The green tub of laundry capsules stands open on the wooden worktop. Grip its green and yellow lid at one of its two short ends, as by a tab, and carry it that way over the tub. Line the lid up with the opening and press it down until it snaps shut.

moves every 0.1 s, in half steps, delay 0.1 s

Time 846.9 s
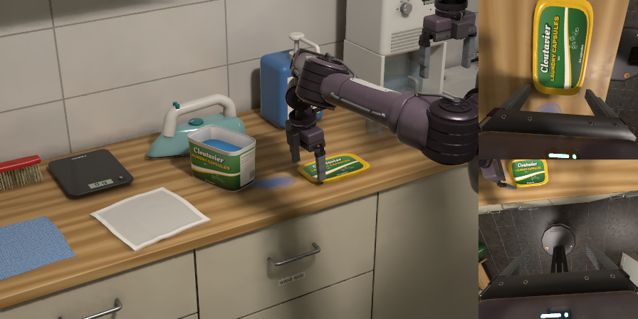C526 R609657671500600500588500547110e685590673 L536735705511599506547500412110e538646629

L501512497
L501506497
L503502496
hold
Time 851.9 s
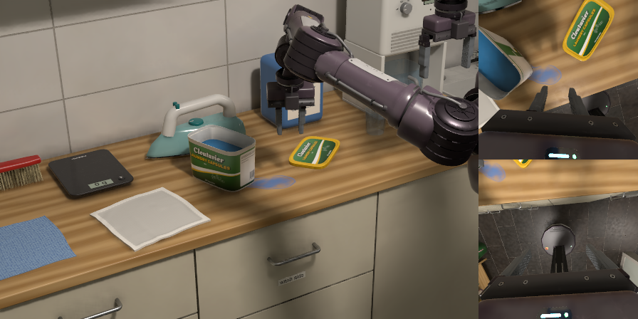C526 R609657671500600500588500547110e685590673 L524704698500599512600500503037e531625616

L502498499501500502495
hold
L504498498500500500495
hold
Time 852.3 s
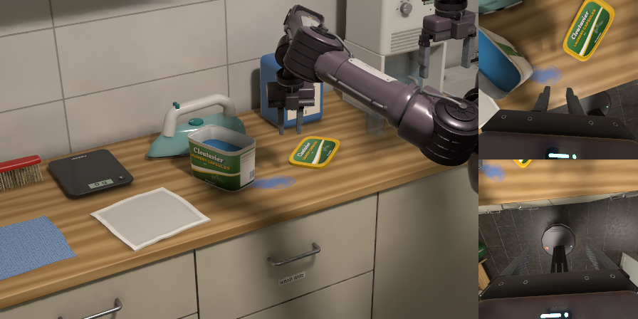C526 R609657671500600500588500547110e685590673 L524704698500599512600500503027e531625615

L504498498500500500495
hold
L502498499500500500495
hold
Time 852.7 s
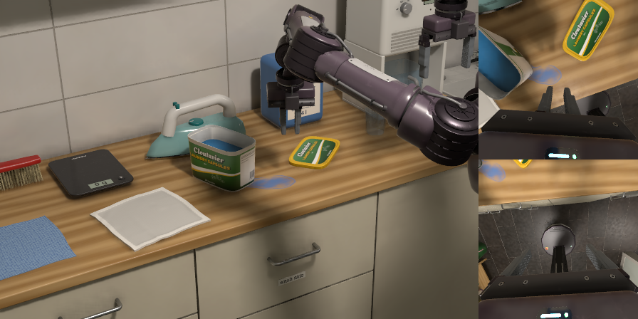C526 R609657671500600500588500547110e685590673 L524704698500599512600500503017e531625616

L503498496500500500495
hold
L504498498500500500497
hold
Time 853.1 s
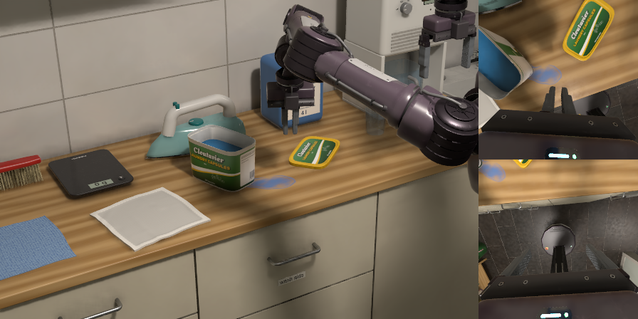C526 R609657671500600500588500547110e685590673 L524704698500599512600500503007e531625616

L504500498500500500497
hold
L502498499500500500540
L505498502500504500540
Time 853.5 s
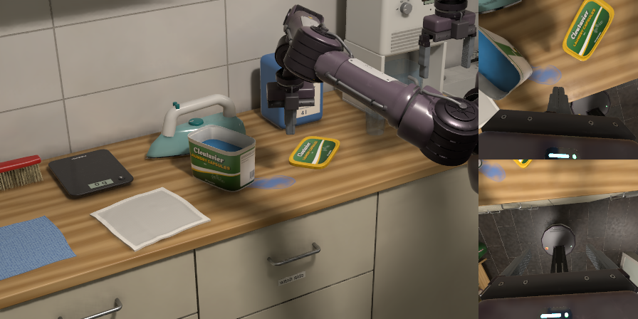C526 R609657671500600500588500547110e685590673 L524704698500599512600499503000e531625616

L514502509499510498540
L521512518497518495540
L524522528496524493540
L523538540495528496540
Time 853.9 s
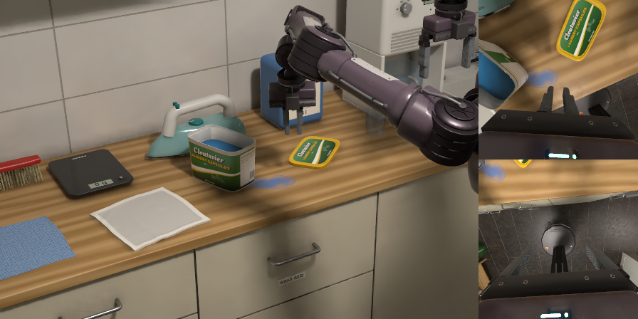C526 R609657671500600500588500547110e685590673 L528707702505599509599496490033e536627622

L524554549496530497540
L526562554500526500540
L526568554502522504540
L524564546504518507534
